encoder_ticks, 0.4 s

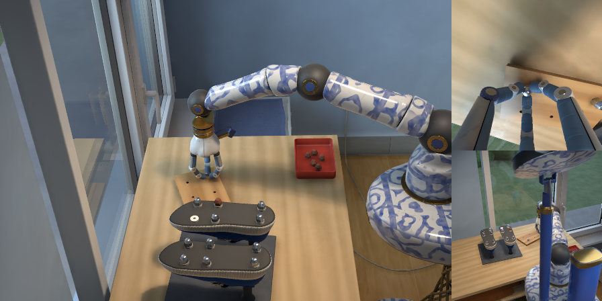R joints 22 70 15 45 -16 66 -102, 672 -180 32, 0 0 -100, -3 100 0, 12, tips 0 -14 146, 13 7 145, -12 8 145. Torso joints 588. Base. Camera 473 1354 1278, 7 -80 -60, -100 -5 -6
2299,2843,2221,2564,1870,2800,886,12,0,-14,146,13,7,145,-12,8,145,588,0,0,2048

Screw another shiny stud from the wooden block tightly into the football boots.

2278,2916,2222,2410,1870,2874,868,0,0,-2,140,-2,-1,137,1,0,137,588,0,0,2048
